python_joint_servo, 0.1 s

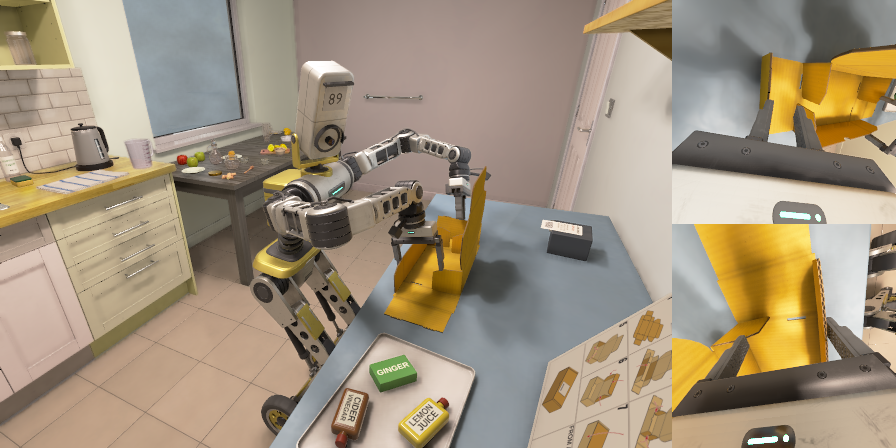R joints 108 39 -97 116 -88 85 -11, 415 -120 918, 23 -1 -97, -97 5 -23, 105. L joints 118 59 -113 102 119 -63 30, 472 204 945, 19 -45 -87, -16 -89 43, 29. Torso joints 298. Base. Camera 584 -982 1434, -40 82 -42, 90 43 -2
right.servo_j([1.884, 0.676, -1.695, 2.021, -1.541, 1.488, -0.186])
right.gripper.move(0.105)
left.servo_j([2.066, 1.027, -1.973, 1.775, 2.077, -1.100, 0.519])
left.gripper.move(0.029)
torso.move(0.298)
base.move(0.000, 0.000, 0.000)

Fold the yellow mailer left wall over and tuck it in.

right.servo_j([1.845, 0.663, -1.710, 1.955, -1.503, 1.482, -0.250])
left.servo_j([2.066, 1.009, -1.961, 1.755, 2.093, -1.112, 0.522])
left.gripper.move(0.030)
torso.move(0.297)
